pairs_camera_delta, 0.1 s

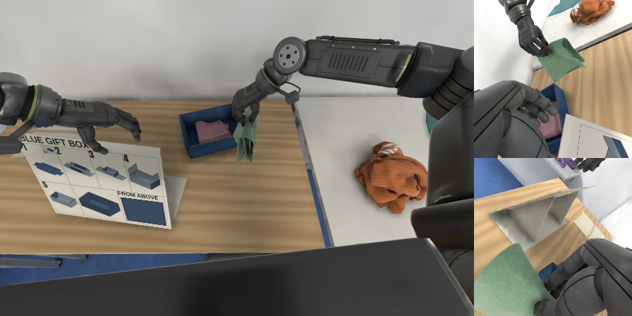R 22 -104 520, 0 54 84, -100 8 -6, 7, tips 13 23 106, 18 43 106, 4 43 106, -10 39 103, -24 40 92. L -254 -32 391, 0 54 84, -83 47 -30, 55, tips 12 -6 104, 18 -74 105, 3 -73 105, -11 -73 102, -23 -75 92. Base. Head -6 57. Camera 643, 0 -54 -84

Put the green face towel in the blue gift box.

R: position x=+0 y=+0 z=-1 rotation rx=+0.0 ry=+0.0 rz=+0.0 grip=-7 thumb thumb_x=+0 thumb_y=+17 thumb_z=-5 index index_x=-1 index_y=-8 index_z=-3 middle middle_x=+0 middle_y=-4 middle_z=-2 ring ring_x=+0 ring_y=-1 ring_z=+0 little little_x=+0 little_y=+1 little_z=+0 | L: position x=+0 y=+1 z=-1 grip=+1 thumb thumb_x=+0 thumb_y=+0 thumb_z=+0 index index_x=+0 index_y=+0 index_z=+0 ring ring_x=+0 ring_y=+1 ring_z=+0 little little_x=+0 little_y=+0 little_z=+0 | base forward=+45 left=+24 turn_left=+2.7
